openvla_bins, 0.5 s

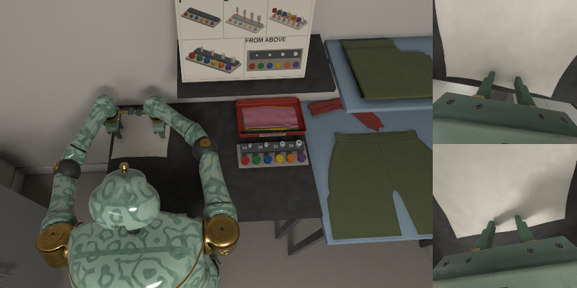R -247 -59 1357, -1 46 89, -5 -89 45, 43. L -443 -57 1354, 0 47 88, 5 88 -47, 43. Base. Camera 1197, 0 -46 -89

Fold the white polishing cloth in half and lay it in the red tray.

127 129 130 128 128 128 100 127 130 131 128 128 128 99 128 128 128
